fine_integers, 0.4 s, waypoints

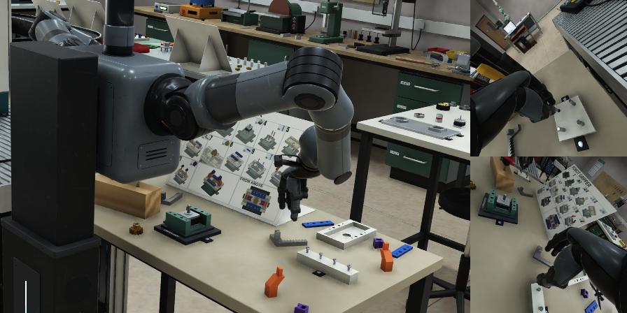R 383 -247 125, 1 0 -100, 57 82 0, 53, tips 17 12 124, 27 81 125, 6 81 125, -13 40 67. L 370 383 71, 0 0 -100, 99 17 0, 0, tips 17 -38 123, 24 -54 125, 6 -50 124, -13 -41 58. Base. Camera -892 -1221 734, 71 64 -29, 69 -72 8
38313,-24734,12483,9339,29916,-34,5250,1675,1205,12363,2665,8095,12477,560,8115,12490,-1312,4037,6665,37026,38318,7094,-20262,-24000,-44,0,1725,-3790,12307,2406,-5354,12465,560,-4983,12375,-1334,-4086,5846,0,0,0

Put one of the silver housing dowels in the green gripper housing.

38320,-24709,12481,9339,29916,-34,5271,1683,1180,12364,2657,8026,12481,560,8035,12486,-1334,4052,6584,41014,25136,10180,-24189,-19992,70,0,1797,-4268,12176,2410,-4984,12340,560,-4768,12295,-1325,-4111,5828,2,-2,-2
